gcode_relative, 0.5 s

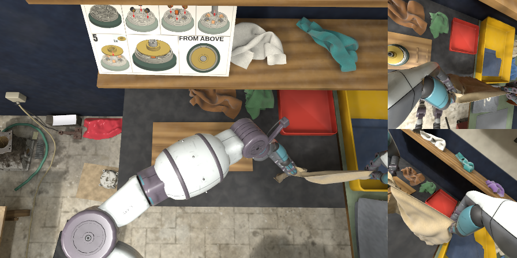R 664 -162 321, 0 0 -100, 96 28 0, 0, tips 17 49 154, 28 63 155, 6 62 155. L 618 91 322, -46 -81 -36, -49 -10 87, 0, tips 21 -54 150, 30 -68 154, 6 -67 153. Base. Camera 458 383 1209, 25 5 -97, 19 -98 0

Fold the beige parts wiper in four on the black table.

T1 G91 G1 X-24.9 Y-4.9 Z0.9 A0.7 B5.6 C6.2 S0.0
T2 G91 G1 X-25.6 Y-4.9 Z-0.2 A0.6 B2.9 C-2.2 S0.0
